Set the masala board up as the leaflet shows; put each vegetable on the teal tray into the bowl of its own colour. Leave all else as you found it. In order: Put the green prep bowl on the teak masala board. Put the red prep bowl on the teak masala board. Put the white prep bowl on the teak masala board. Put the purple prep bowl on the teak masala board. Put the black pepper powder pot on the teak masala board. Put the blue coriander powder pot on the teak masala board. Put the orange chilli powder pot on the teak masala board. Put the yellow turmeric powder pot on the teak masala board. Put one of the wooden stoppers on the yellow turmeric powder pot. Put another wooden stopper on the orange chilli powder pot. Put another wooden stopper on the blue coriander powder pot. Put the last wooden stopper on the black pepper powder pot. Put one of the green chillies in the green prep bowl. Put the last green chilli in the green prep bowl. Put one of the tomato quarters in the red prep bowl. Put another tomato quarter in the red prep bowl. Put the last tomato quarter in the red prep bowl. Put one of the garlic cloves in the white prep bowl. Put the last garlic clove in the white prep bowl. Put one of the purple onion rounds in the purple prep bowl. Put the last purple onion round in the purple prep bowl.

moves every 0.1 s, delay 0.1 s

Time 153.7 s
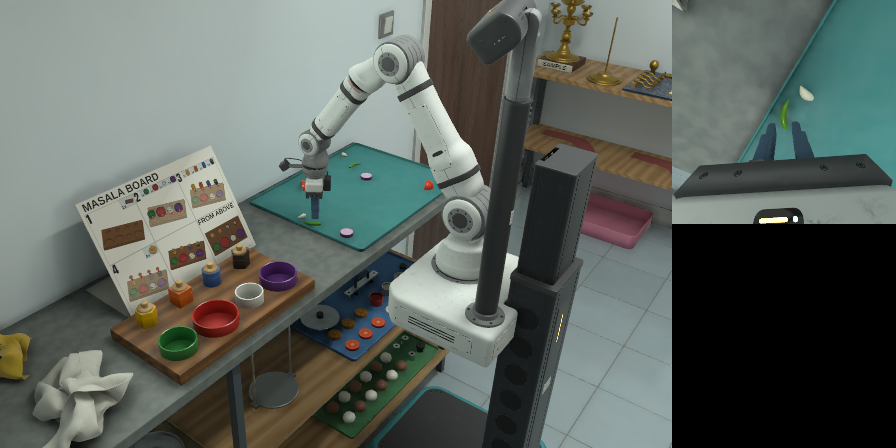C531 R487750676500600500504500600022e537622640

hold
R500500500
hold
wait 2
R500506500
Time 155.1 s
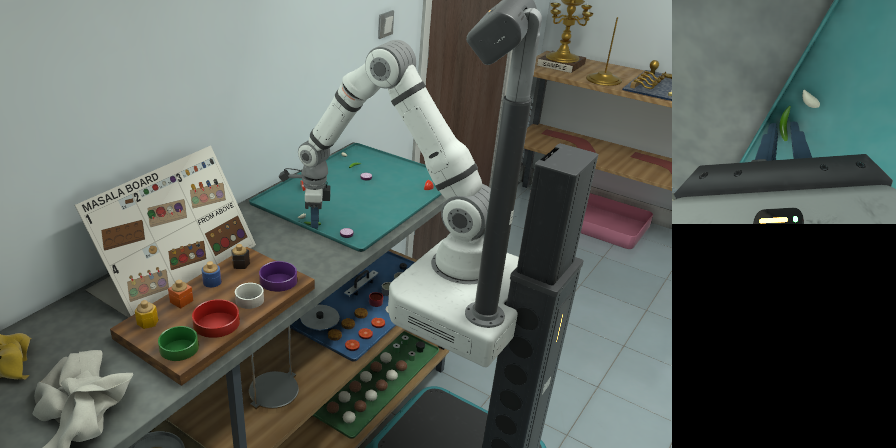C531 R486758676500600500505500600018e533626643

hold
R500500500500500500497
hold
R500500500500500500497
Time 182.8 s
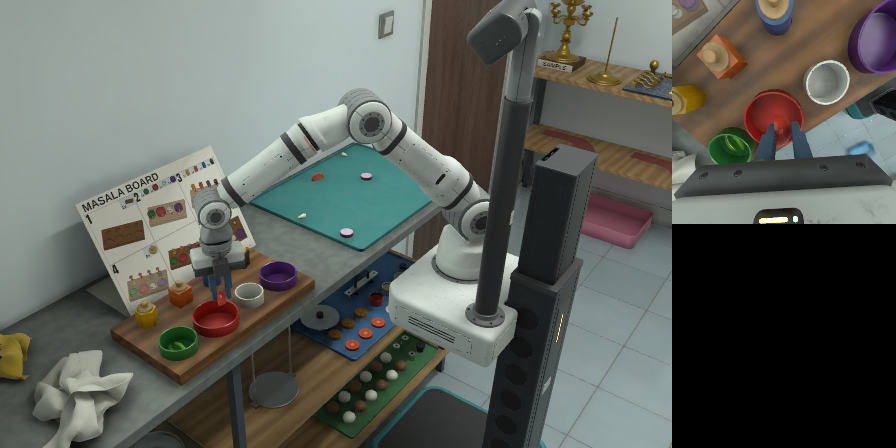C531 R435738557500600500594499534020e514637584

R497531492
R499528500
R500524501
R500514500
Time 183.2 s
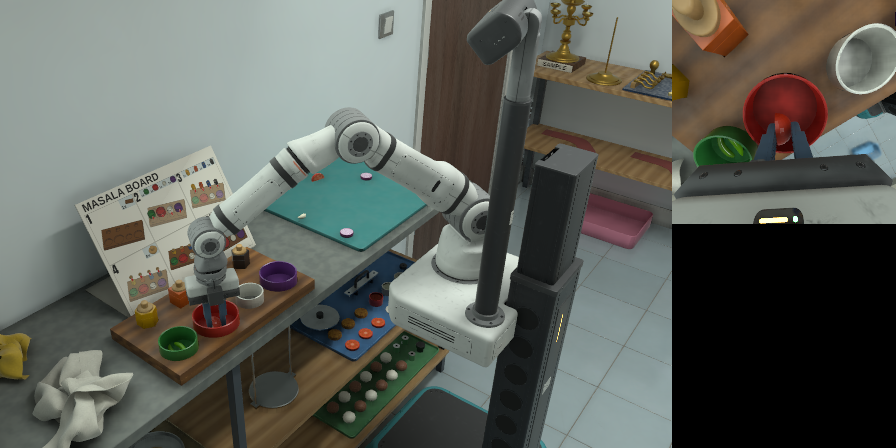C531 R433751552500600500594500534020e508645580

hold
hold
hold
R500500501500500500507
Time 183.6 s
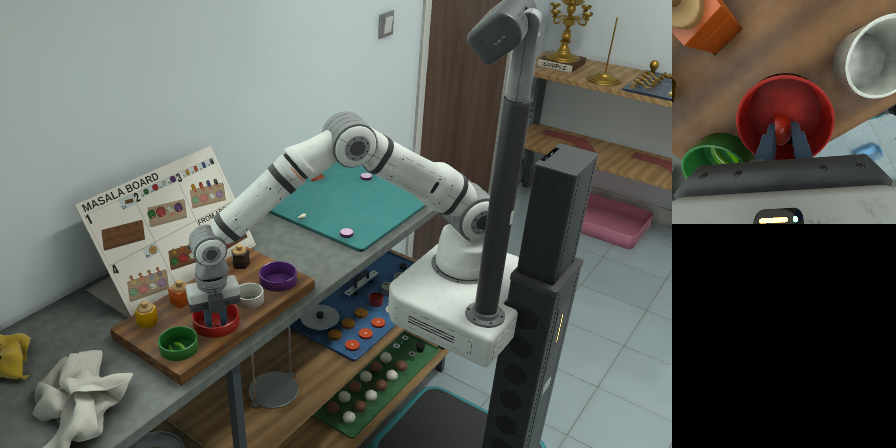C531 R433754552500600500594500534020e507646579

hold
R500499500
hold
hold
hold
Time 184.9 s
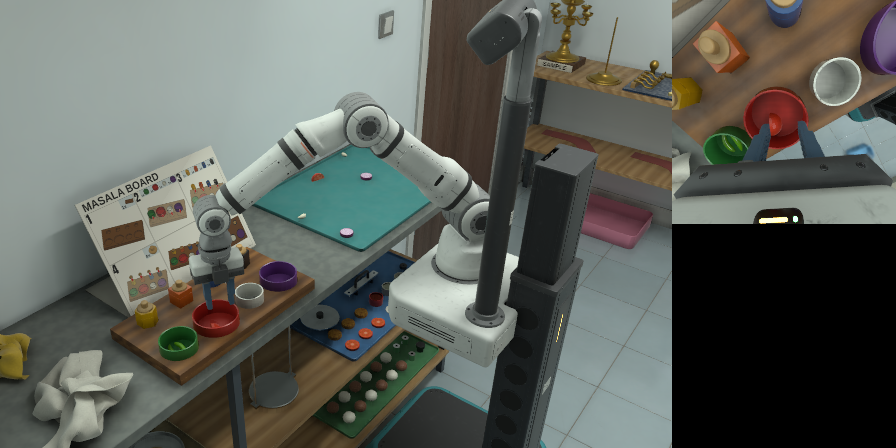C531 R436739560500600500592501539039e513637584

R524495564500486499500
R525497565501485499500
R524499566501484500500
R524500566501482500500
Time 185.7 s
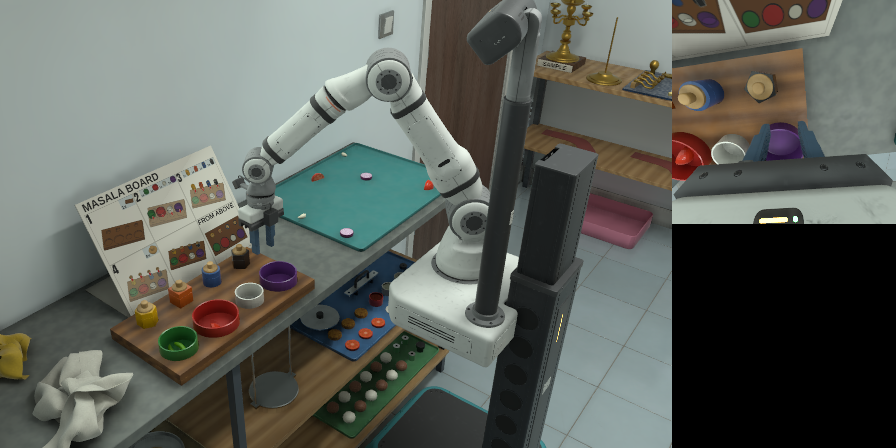C531 R456737615500600499563501577039e529621610

R521501566501478500500
R520501567501478499500
R518500568501478499500
R517500568501478500500
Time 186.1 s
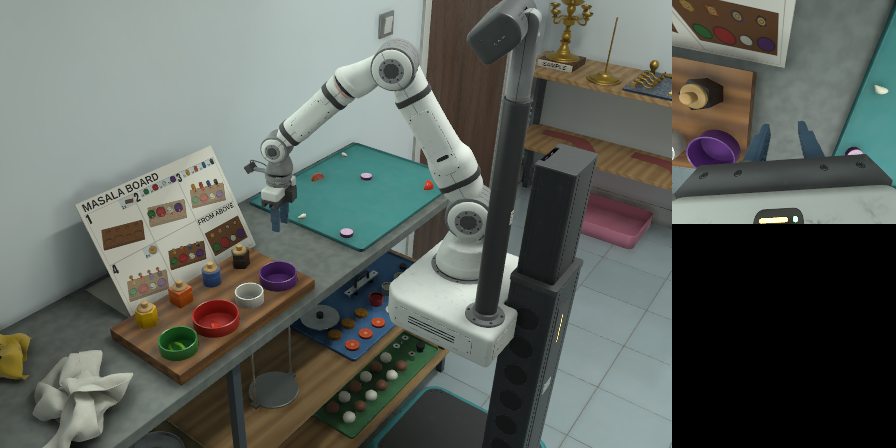C531 R465738643500600499536501593039e534619621

R516501568501478500500
R516501568501478500500
R515501569501479500500
R513501569501479500500
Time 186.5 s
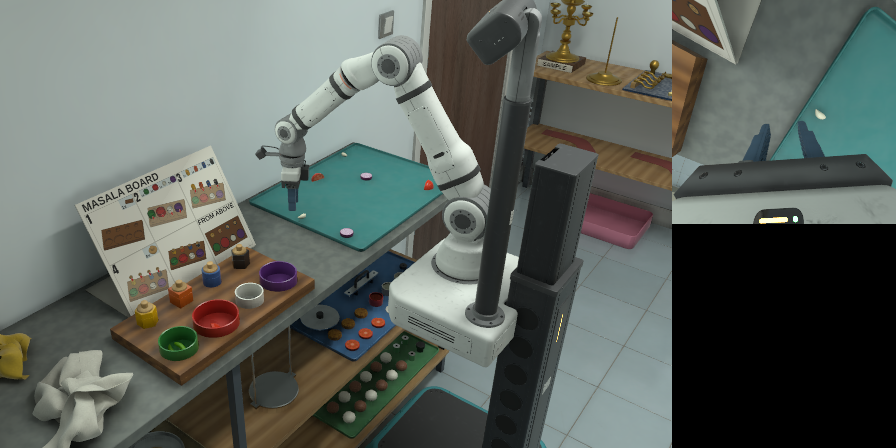C531 R472738672500600499504501600039e536621633

R512501569501480500500
R511501570501481500500
R511501570501481499500
R511501569501482499500
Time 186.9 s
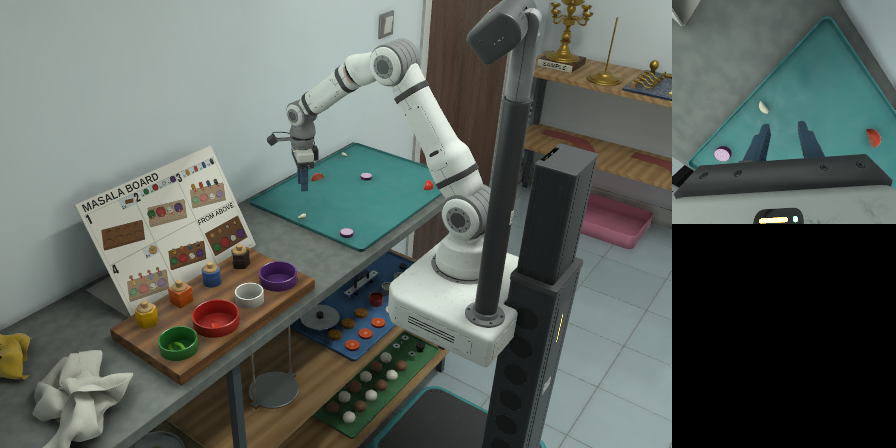C531 R478738701500600499475501597039e536626648

R511502569501484500500
R511503569500485500500
R510506568500486500500
R509510564501488500500
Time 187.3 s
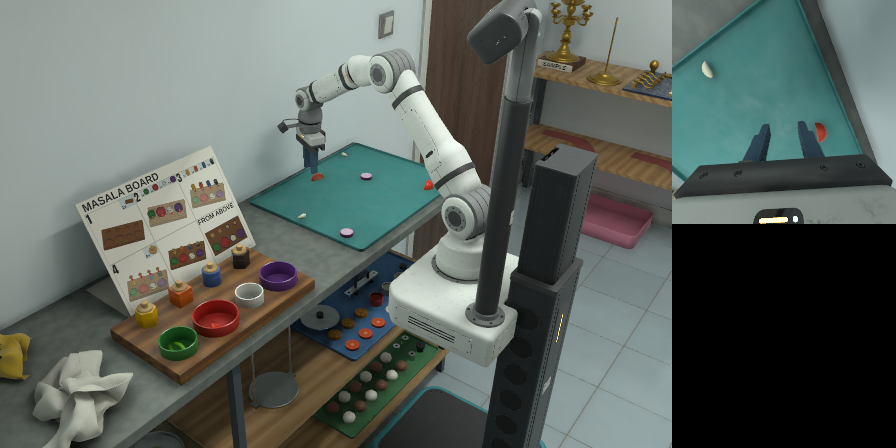C531 R483739730500600499453501588039e535637664

R508514552501491500500
R506517537501495500500
R503515520
R500511507
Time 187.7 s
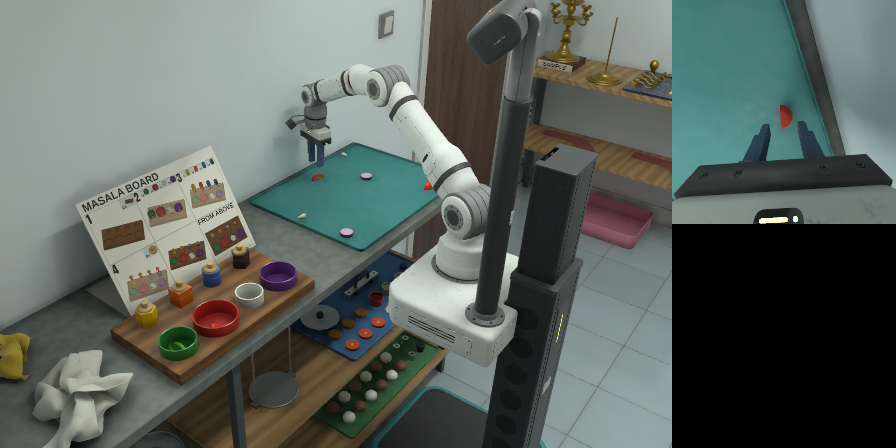C531 R486745750501600499443501582039e535652677

R500505501
R500502500
hold
hold
hold
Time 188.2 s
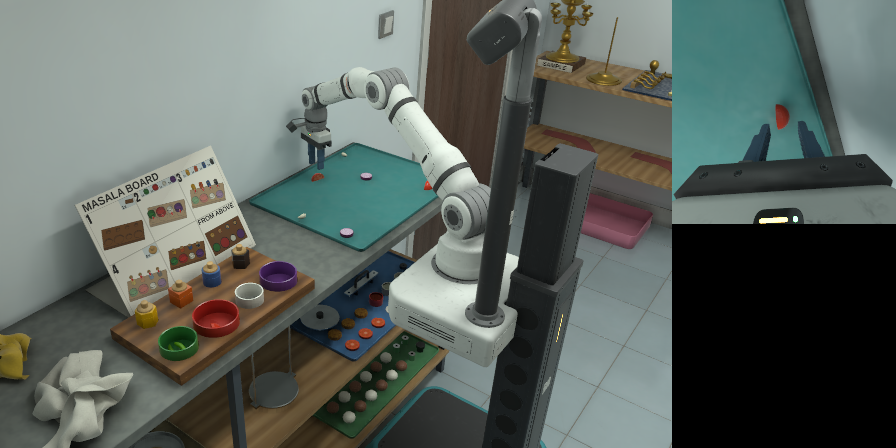C531 R486747751500600500443500582039e534654679

R500509499500499501500
R500517499
R500522500
R500521501500500500497
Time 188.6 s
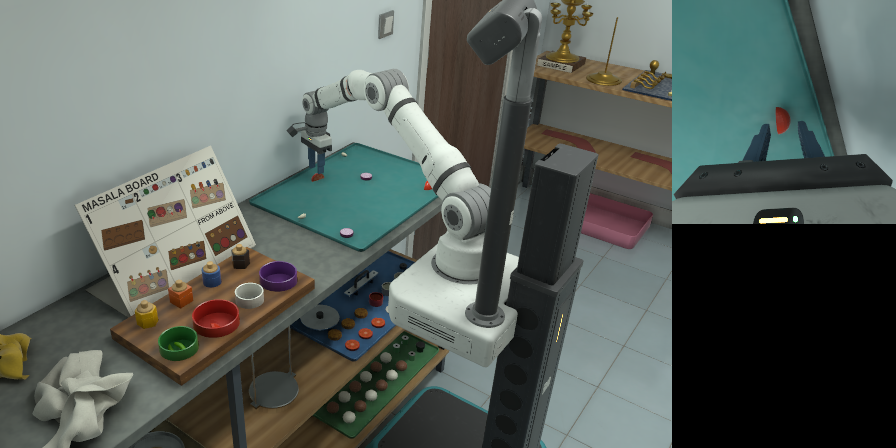C531 R486752750500600500443500582039e534655679

R501517500500500500496
R500511500
R500505499500500500497
hold
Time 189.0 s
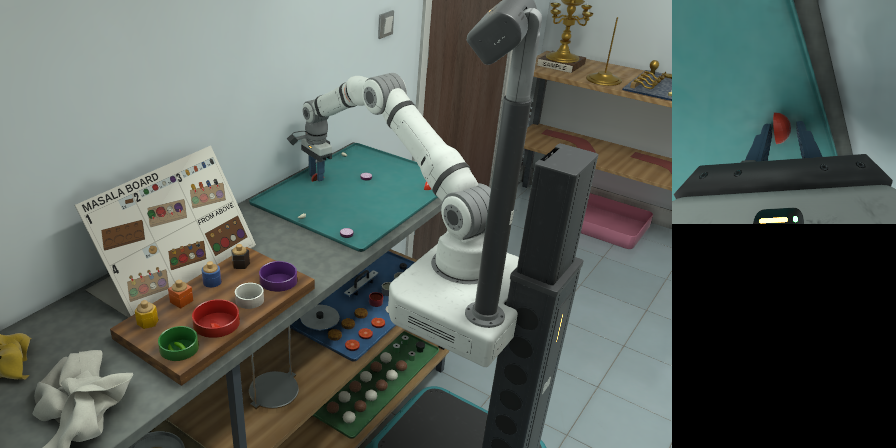C531 R486759750500600500443500582032e533659681

R500500500500500500497
hold
R500500500500500500497
hold
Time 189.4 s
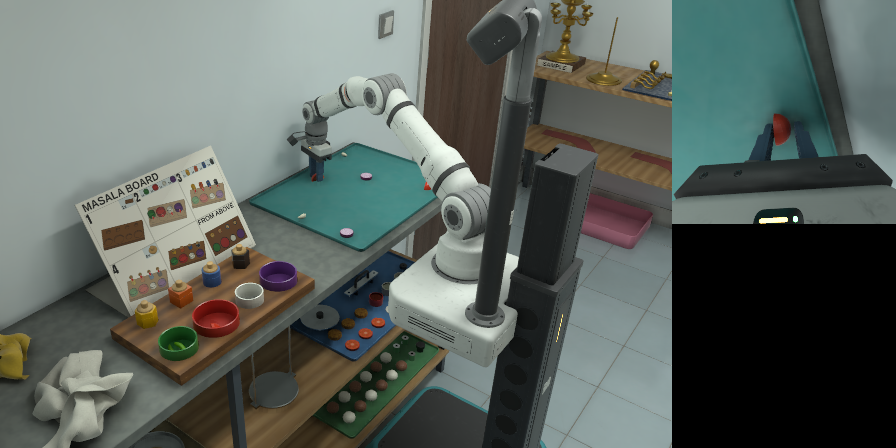C531 R486759750500600500443500582026e533659681

R501499500500500500497
hold
R500500500500500500497
hold
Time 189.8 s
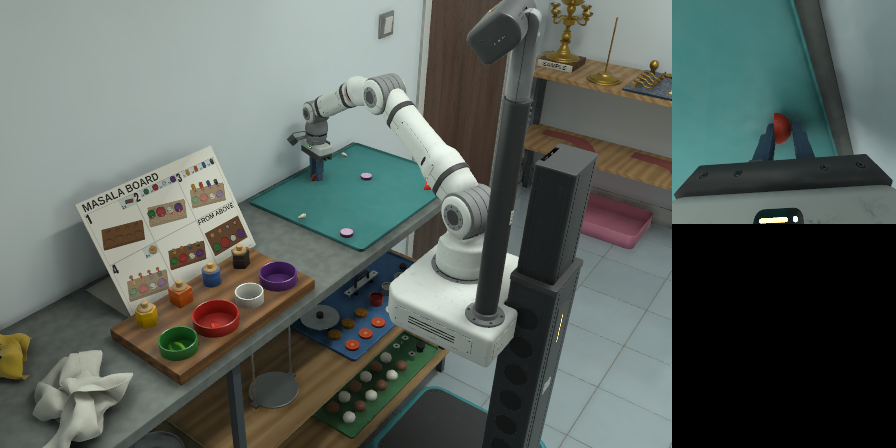C531 R486759750500600500443500582021e533659681

hold
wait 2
R500495500
R500490498
R499484492
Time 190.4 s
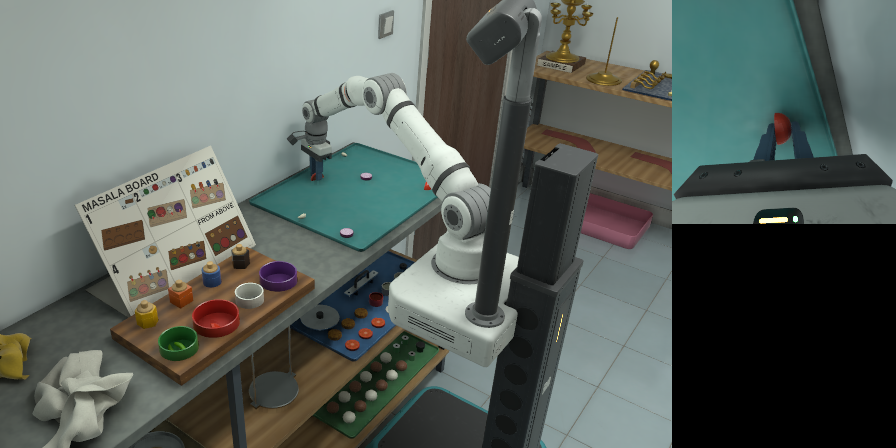C531 R486758750500600500443500582021e533659681

R498481481
R495480464
R492483448500501500500
R490487438
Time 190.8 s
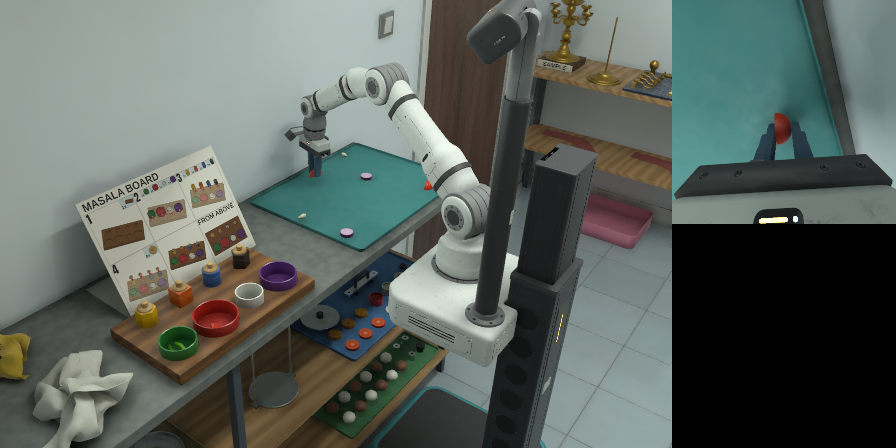C531 R484750739500600500443500582021e534650675

R490490435
R491493434
R491494434499501500500
R490495433
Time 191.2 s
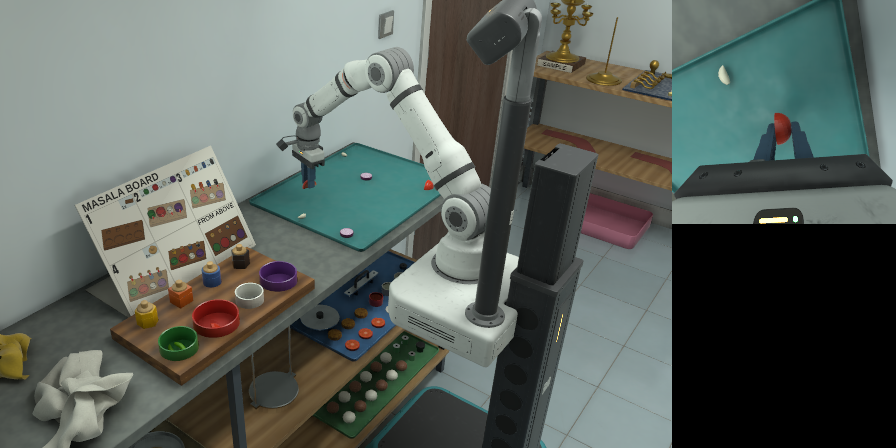C531 R480746712500600500444500583021e534635659

R489496434499501500500
R489496434500501500500
R488495434500501500500
R487495434499501500500
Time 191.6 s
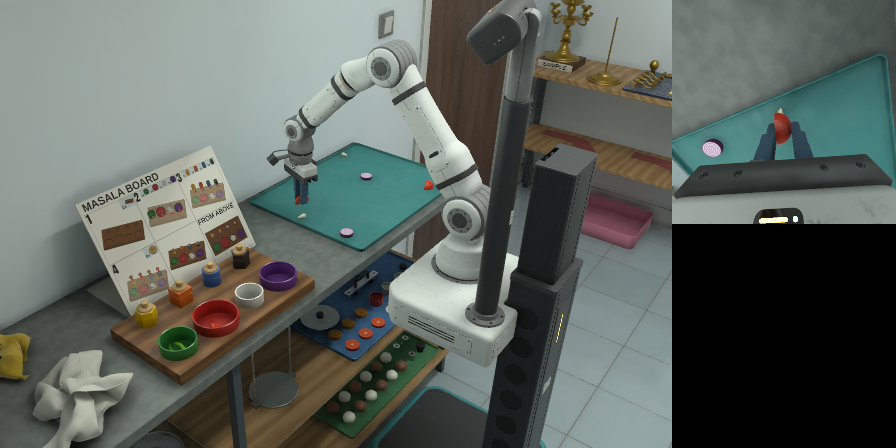C531 R475745684500600501445499584021e534626644

R486496434499501500500
R485496435
R484495435499501500500
R483496435
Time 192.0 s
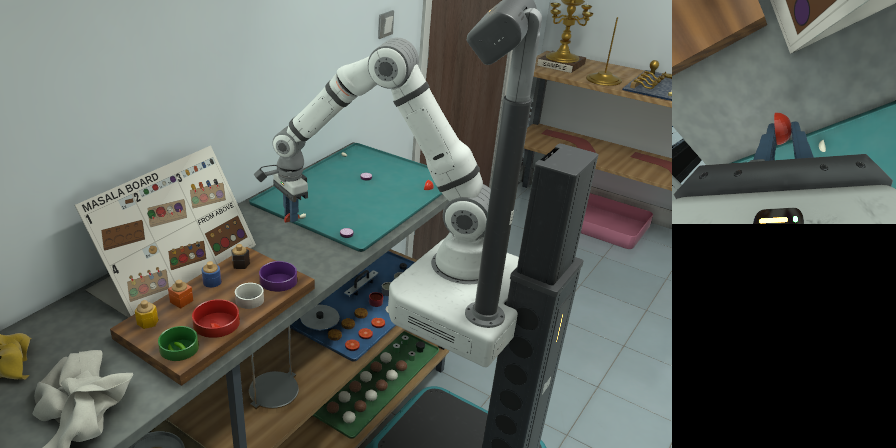C531 R469743656500600501446499584021e533621630

R481496435499501500500
R480496435
R479495435499501500500
R478495436499502500500
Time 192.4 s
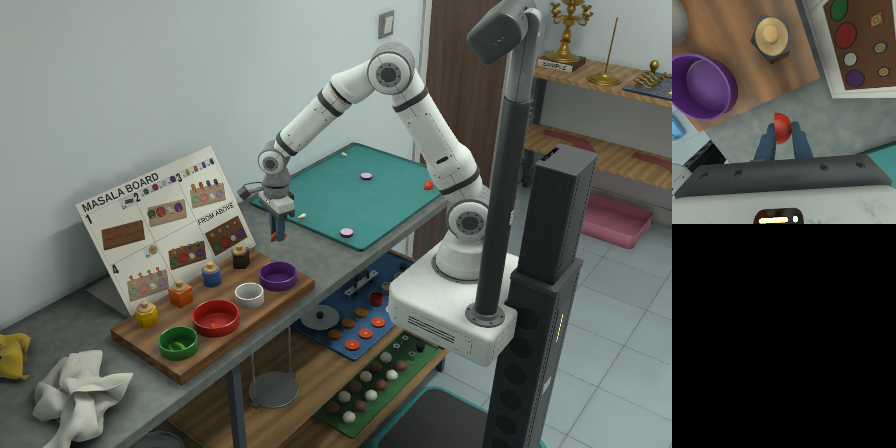C531 R462741628500600500447500585021e531620618

R478495436
R477496436
R476496437500501500500
R476497437
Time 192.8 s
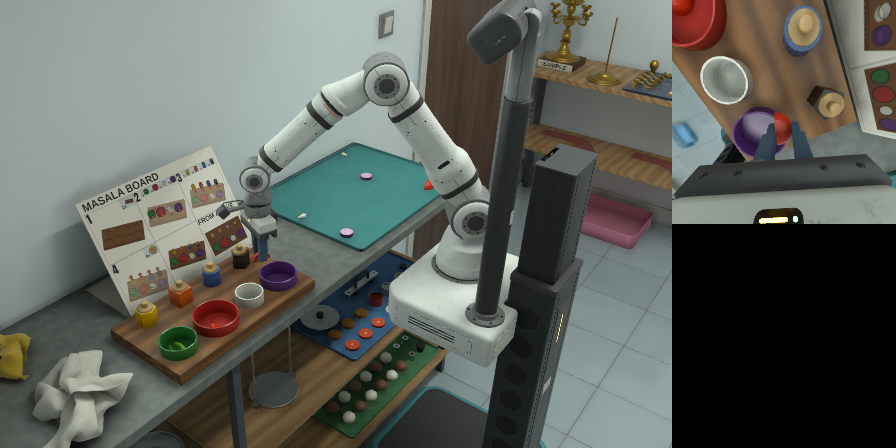C531 R453739601500600500449500586021e527622606

R476497436
R476499436499500500500
R477503439499501500500
R480510447
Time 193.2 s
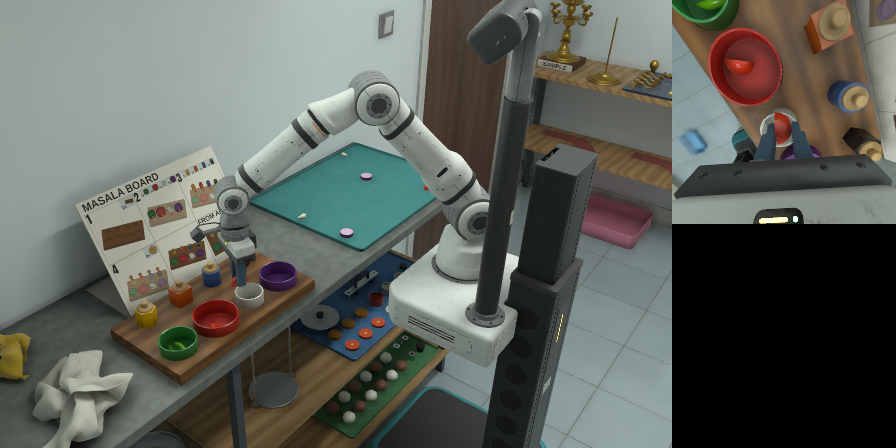C531 R442738574500600501450500586021e520629594

R484515458
R491519476
R496519491
R499512499
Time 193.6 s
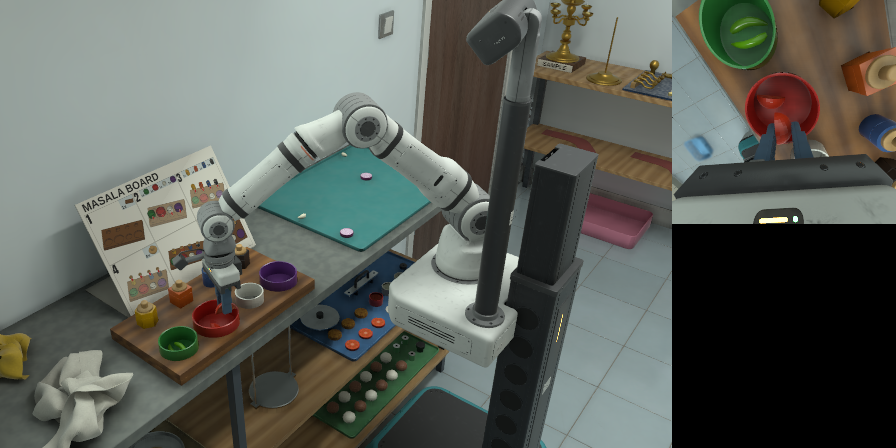C531 R437745559500600500450500587021e513637585

hold
hold
R500500501
hold
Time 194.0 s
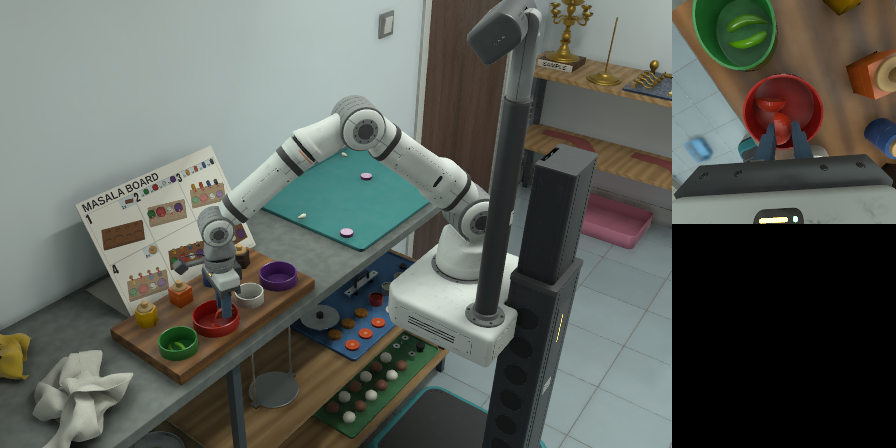C531 R437747559500600500450500587021e512639584

hold
R500501500
R500503500
R500504500
R501505500
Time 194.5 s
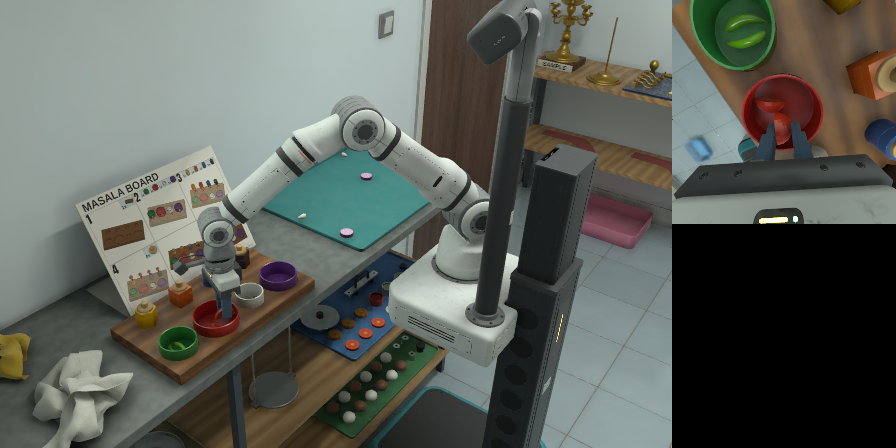C531 R437748560500600500450500587021e511639584

R501505500
R500505500
R499505500
R500505500
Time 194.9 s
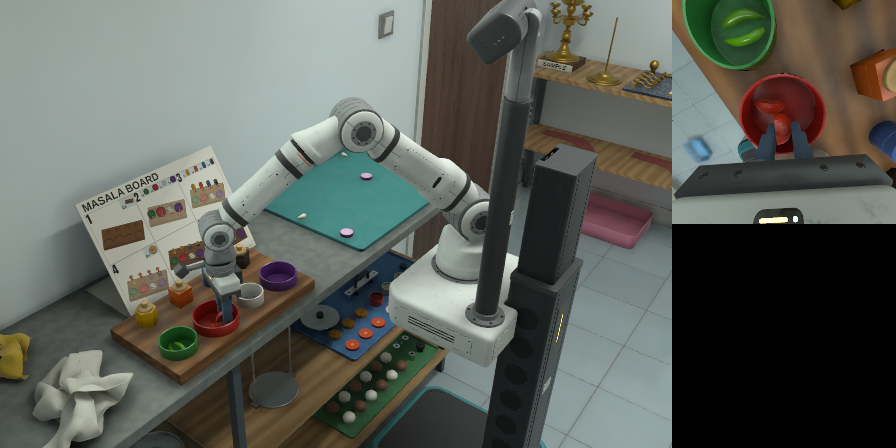C531 R437750560500600500450500587021e511640584

R500505500
R500505500
R500505500
R500505500
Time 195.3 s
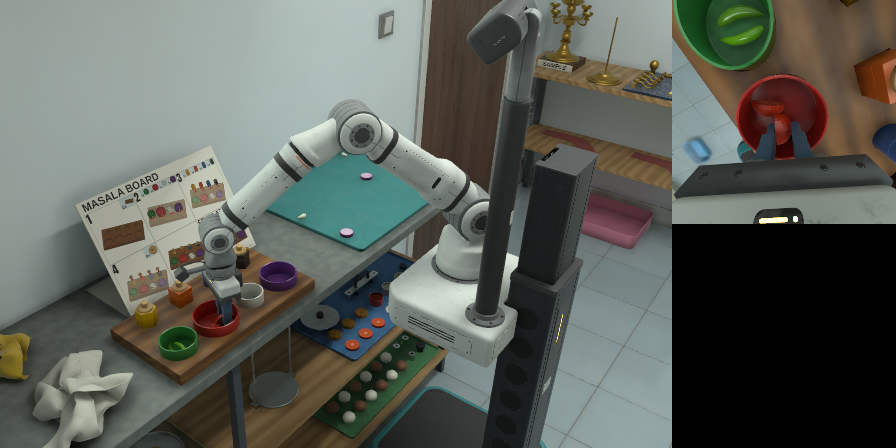C531 R437752559500600500450500587021e510641584

R500504500
R500502500
hold
hold
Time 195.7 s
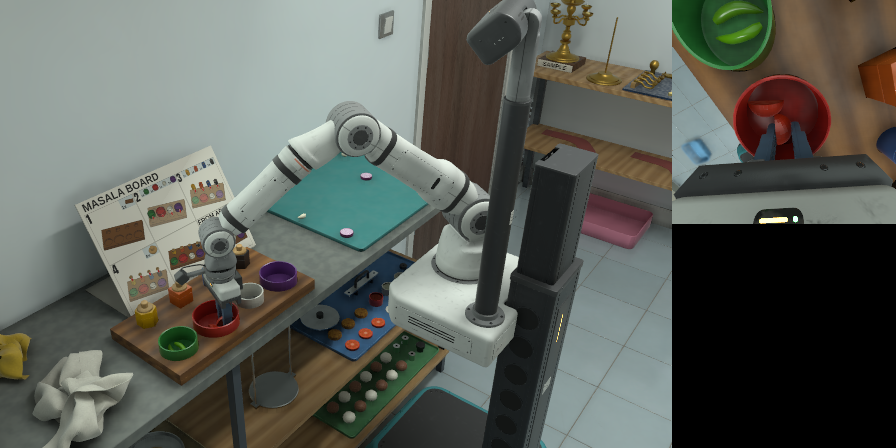C531 R437754560500600500450500587021e509642583

hold
R500500500500500500507
hold
hold
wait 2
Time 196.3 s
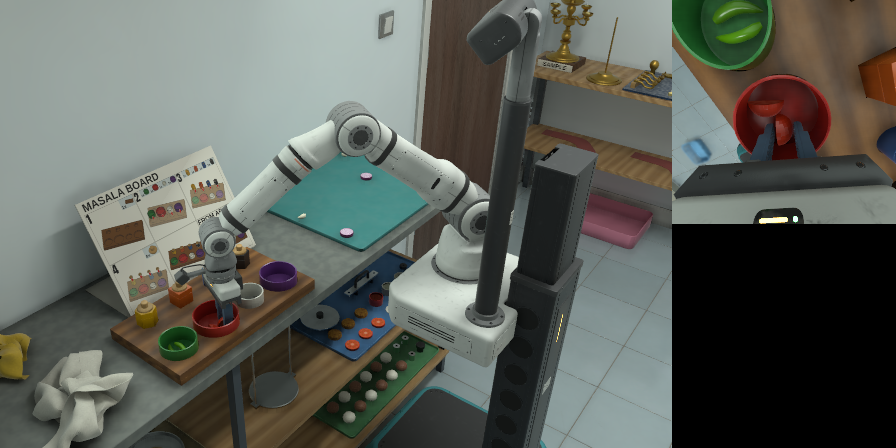C531 R437754560500600500450500587028e509642583

hold
R500492500
R500483500
R501475500
R502473502500500500512
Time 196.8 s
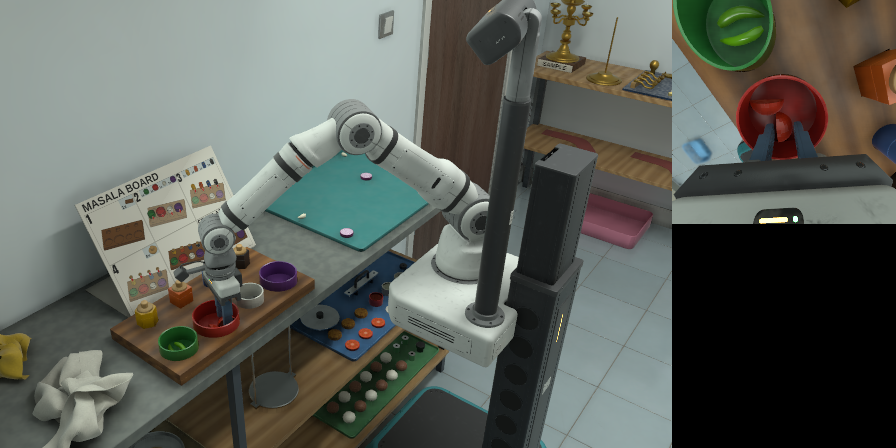C531 R437751560500600500450500587028e510640584

R510473512500499500500
R521476526
R532482541500498500500
R540489550500496500500
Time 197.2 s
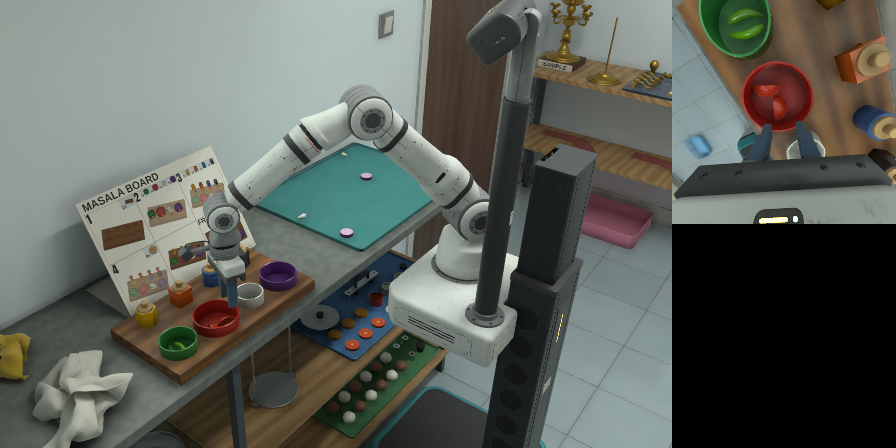C531 R441740565500600500449500586038e517632588

R543495554500496499500
R544497555500496499500
R544499555501495500500
R545500556501495500500
